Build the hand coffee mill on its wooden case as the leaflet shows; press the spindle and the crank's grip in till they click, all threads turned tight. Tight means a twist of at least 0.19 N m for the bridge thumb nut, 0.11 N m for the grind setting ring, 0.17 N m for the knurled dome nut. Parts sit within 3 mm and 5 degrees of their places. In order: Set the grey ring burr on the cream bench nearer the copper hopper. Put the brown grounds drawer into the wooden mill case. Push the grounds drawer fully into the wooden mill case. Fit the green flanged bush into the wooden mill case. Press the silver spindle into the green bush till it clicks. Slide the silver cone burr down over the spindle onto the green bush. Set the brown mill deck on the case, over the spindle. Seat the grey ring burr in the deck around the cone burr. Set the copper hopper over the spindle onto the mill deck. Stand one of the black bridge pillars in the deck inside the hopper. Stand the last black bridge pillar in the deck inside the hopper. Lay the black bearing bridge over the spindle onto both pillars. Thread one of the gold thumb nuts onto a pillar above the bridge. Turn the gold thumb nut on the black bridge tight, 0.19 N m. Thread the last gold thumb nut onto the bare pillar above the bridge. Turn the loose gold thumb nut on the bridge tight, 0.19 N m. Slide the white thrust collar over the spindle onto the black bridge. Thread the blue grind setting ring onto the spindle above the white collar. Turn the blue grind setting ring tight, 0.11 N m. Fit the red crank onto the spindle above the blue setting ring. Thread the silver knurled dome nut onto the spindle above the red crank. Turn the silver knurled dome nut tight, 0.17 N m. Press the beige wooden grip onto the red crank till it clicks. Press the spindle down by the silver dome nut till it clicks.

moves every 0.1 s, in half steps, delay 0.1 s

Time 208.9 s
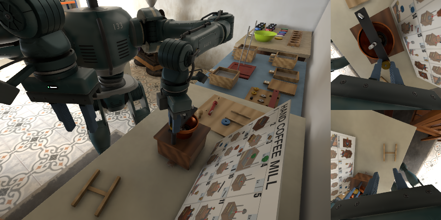C538 R451560313500600500401500511040e379521328 L501584338500600500518500402022e542531401

L497504500501560502500
L497504500501558502500e498502497
L497504500501558502500
L497504500501560502500
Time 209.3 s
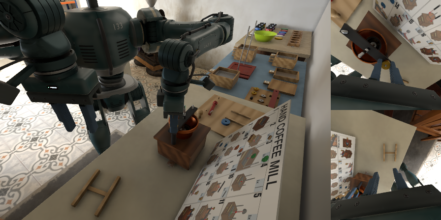C538 R451560313500600500401500511040e379521328 L501584338500600500478500402022e542531401

L497504500501552502500
L500500500500486500500
hold
hold
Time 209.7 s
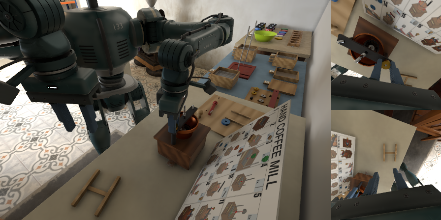C538 R451560313500600500401500511040e379521328 L501584338500600500473500404022e542532401

hold
hold
L500500500500510500500
L500500500500522500500
L500500500500530500500
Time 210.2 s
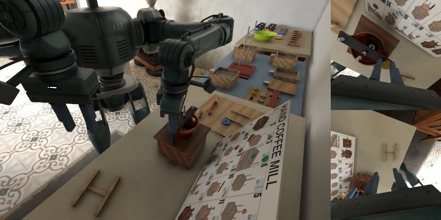C538 R451560313500600500401500511040e379521328 L501584338500600500468500405022e542532401

L500500500500532500500e499498498
L500500500500522500500
hold
hold
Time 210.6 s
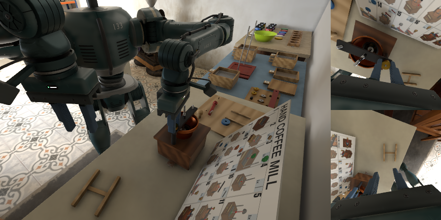C538 R451560313500600500401500510040e379521328 L501584338500600500456500410022e542532401

hold
hold
L500500500500504500511
hold
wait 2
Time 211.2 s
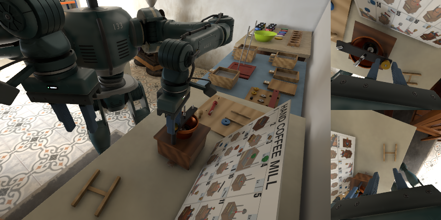C538 R451560313500600500401500511040e379521328 L501584338500600500454500411033e542532401

L500488500
L500466500
L500444500
L500432500
